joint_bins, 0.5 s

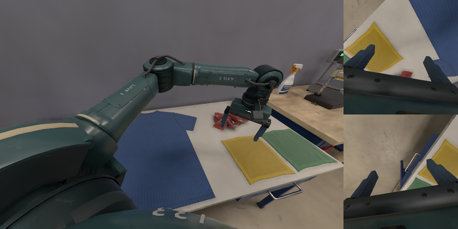R joints 104 61 -93 94 -83 98 -147, 473 -344 1112, 0 0 -100, 0 100 0, 110. L joints 101 15 -96 76 -79 89 -119, 513 36 1082, 0 0 -100, 0 100 0, 110. Torso joints 462. Base. Head 37 37. Camera 98 53 1404, 63 48 -60, 60 -80 0

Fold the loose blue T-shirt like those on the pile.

126 129 127 129 127 125 128 255 127 128 126 129 127 126 129 255 88 128 128 128 128 128
